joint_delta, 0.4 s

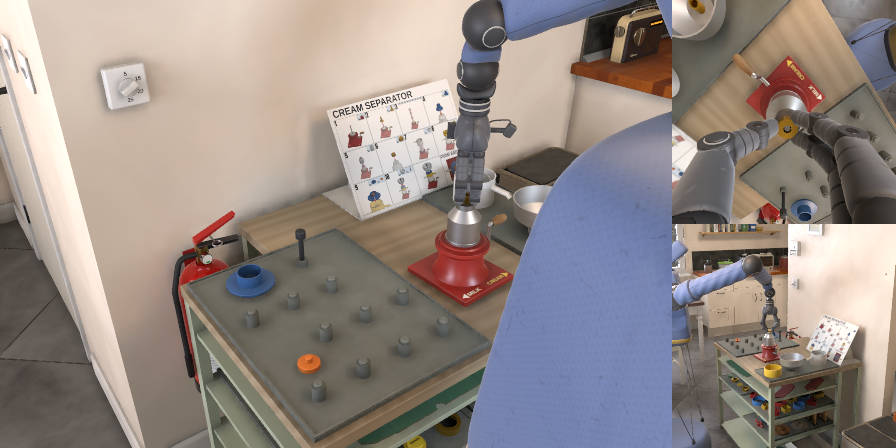R joints 121 35 -123 114 -68 17 18, 707 -187 217, 0 0 -100, -84 55 0, 14, tips 0 -18 176, 15 18 178, -15 20 178. Torso joints 664. Base. Camera -289 521 849, 80 -33 -51, -39 -92 -3

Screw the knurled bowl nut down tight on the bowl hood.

R477512535499470492944486t500512495i500490496m500491497 B500500500
